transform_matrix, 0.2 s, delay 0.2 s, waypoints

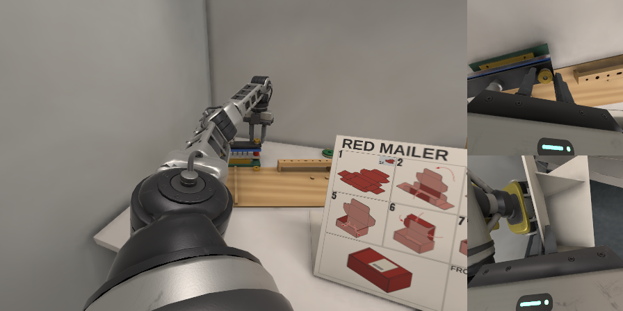R 242 -111 174, -46 35 -81, 87 0 -49, 3. L 347 697 116, 1 0 -100, 73 -68 1, 36. Base. Head 74 29. Camera 66 87 404, 25 84 -48, 96 -28 0
right matrix: 0.170 0.869 -0.465 0.242 0.938 0.001 0.347 -0.111 0.302 -0.495 -0.815 0.174; gripper: 0.003
left matrix: 0.683 0.730 0.005 0.347 0.730 -0.683 -0.004 0.697 0.001 0.006 -1.000 0.116; gripper: 0.036
base: 0.000 0.000 0.000
head: 1.284 0.503

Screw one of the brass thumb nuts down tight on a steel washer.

right matrix: 0.159 0.865 -0.476 0.242 0.941 0.014 0.339 -0.111 0.300 -0.501 -0.812 0.176; gripper: 0.000
left matrix: -0.136 0.991 -0.001 0.346 0.991 0.136 0.007 0.696 0.007 0.000 -1.000 0.116
